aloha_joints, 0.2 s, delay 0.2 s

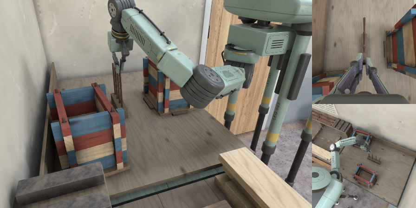R joints -38 97 59 101 -113 -96 19, 672 -179 1054, 1 -41 -91, -100 0 -1, 7. Torso joints 616. Base. Camera 843 673 1340, -32 -82 -47, -93 36 1
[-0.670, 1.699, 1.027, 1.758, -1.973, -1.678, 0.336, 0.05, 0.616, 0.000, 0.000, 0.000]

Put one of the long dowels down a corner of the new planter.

[-0.621, 1.853, 0.928, 1.591, -2.085, -1.784, 0.331, 0.00, 0.617, 0.000, 0.000, 0.000]
